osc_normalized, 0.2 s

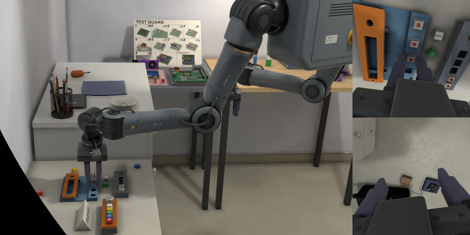R 463 -26 875, 0 0 -100, 0 -100 0, 94. L 274 662 840, 0 0 -100, -42 -91 0, 25. Base. Camera -1063 1198 1641, 78 -50 -37, -52 -85 4

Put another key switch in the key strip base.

[0.000, 0.000, 0.000, 0.000, 0.000, 0.000, -1.00, -0.002, 0.000, -0.059, 0.000, 0.000, 0.007, 0.47, 0.000, 0.000, 0.000]
